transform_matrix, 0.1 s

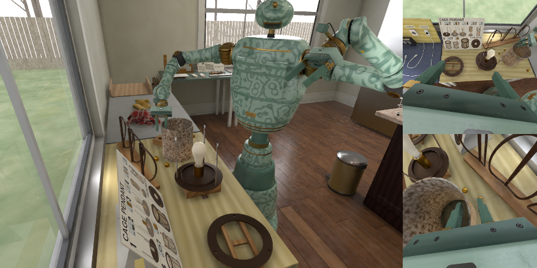R 475 -344 168, 45 46 -77, 71 -70 0, 34. L 416 292 531, 59 -44 -68, -67 -73 -10, 110. Base. Camera 1169 539 698, -68 -58 -45, -66 75 2
right matrix: 0.540 0.713 0.447 0.475 0.549 -0.701 0.455 -0.344 0.638 0.000 -0.770 0.168; gripper: 0.034
left matrix: 0.450 -0.674 0.586 0.416 -0.517 -0.732 -0.444 0.292 0.728 -0.103 -0.677 0.531; gripper: 0.110
base: 0.000 0.000 0.000

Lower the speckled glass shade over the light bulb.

right matrix: 0.540 0.712 0.448 0.475 0.549 -0.702 0.454 -0.345 0.638 0.001 -0.770 0.165
left matrix: 0.450 -0.674 0.586 0.416 -0.517 -0.732 -0.445 0.292 0.728 -0.103 -0.677 0.531
